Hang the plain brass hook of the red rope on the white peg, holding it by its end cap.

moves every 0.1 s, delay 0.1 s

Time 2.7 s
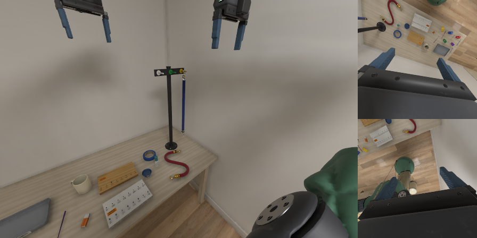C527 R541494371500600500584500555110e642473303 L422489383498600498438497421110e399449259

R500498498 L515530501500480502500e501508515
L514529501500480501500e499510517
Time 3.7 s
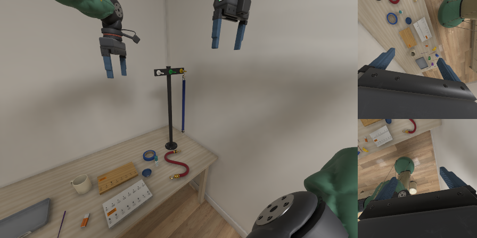C527 R541493371500600500584500555110e642473303 L436520386493600495502495400110e401453266

L514529501501480502500e503513521
L513530502501480501500e509511521
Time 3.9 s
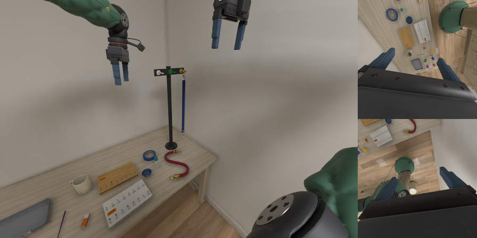C527 R541493371500600500584500555110e642473303 L439526387492600495516496401110e403453268

L513529502501481501500e518506518
L515530501501481502500e517508519
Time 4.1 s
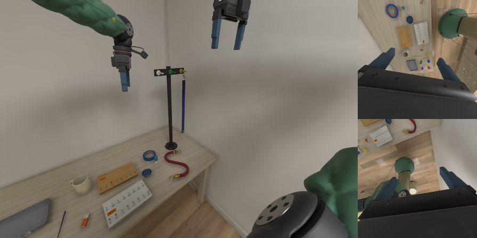C527 R541494371500600500584500555110e642472303 L443535388492600494533497406110e406455272

L515529501502480502500e507514522
L515530502502480502500e507515522
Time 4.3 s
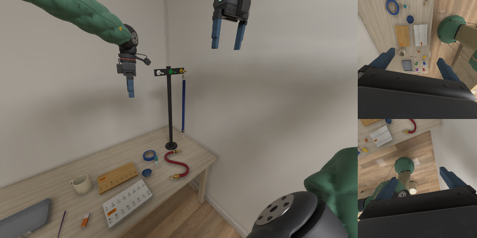C527 R541494371500600500584500555110e642473303 L446541388491599494546499411110e408456275

L513531502502481502500e512513521
L513529502502481502500e509515522
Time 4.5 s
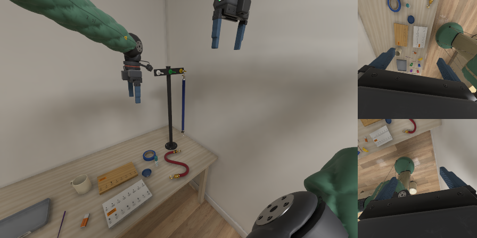C527 R541493371500600500584500555110e642472303 L448546389491599494556500417110e408457276

L513529501502480501500e506517523
L514530501502480501500e507517523
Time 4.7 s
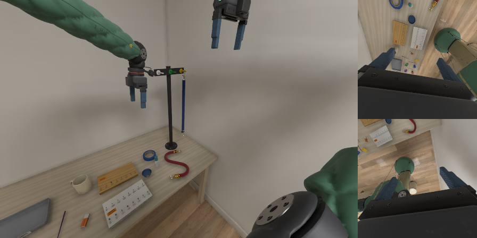C527 R541493371500600500584500555110e642472303 L451552390490599494567502426110e410459279

L514530501502481501500e505520524
L514530502502481502500e503522525
